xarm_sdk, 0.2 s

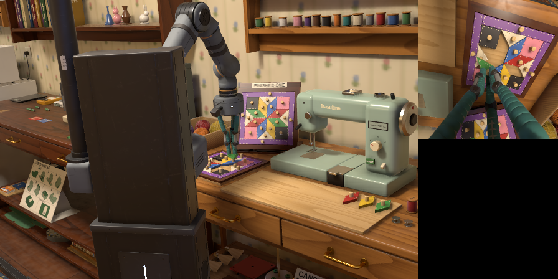R 539 -72 833, 0 0 -100, -39 92 0, 10. Base. Camera -1140 -462 1376, 93 26 -28, 25 -97 -8
arm.set_servo_cartesian([539.1, -71.7, 832.6, 179.9, -0.1, -157.2])
arm.set_gripper_position(70)
base.move(0.0, 0.0, 0.0)

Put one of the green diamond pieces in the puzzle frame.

arm.set_servo_cartesian([566.2, -31.8, 832.6, 180.1, 0.3, -151.2])
arm.set_gripper_position(6)
base.move(0.1, 0.2, 0.0)
